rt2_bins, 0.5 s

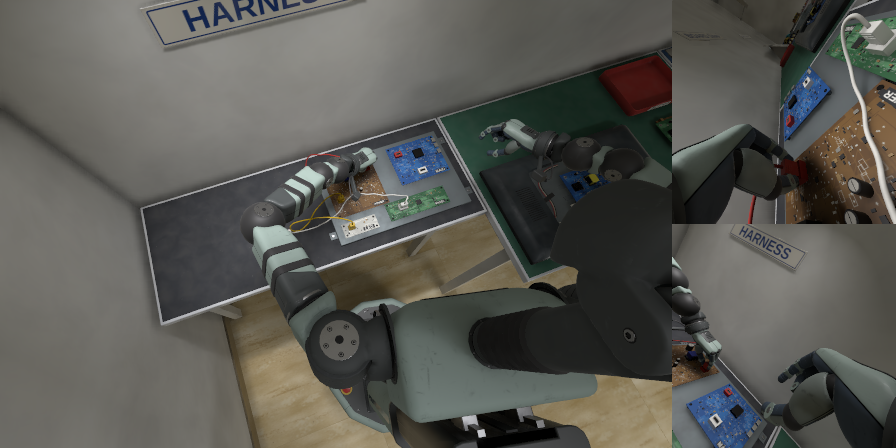R 504 -225 253, 23 45 -86, 82 38 42, 19, tips 13 17 104, 13 62 105, 5 36 62, -8 34 55. L 600 46 38, 27 -13 -95, -47 85 -25, 5, tips 6 -27 104, 13 -52 106, 6 -38 53, -8 -36 48. Base. Camera 73 224 985, 34 -6 -94, -13 -99 1

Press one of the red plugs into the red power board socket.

0 128 128 128 128 128 128 194 128 128 128 128 128 128 128 128 128 128 128 128 128 128 128 128 128 128 198 129 139 130 127 115 130 128 128 134 128 129 134 128 128 128
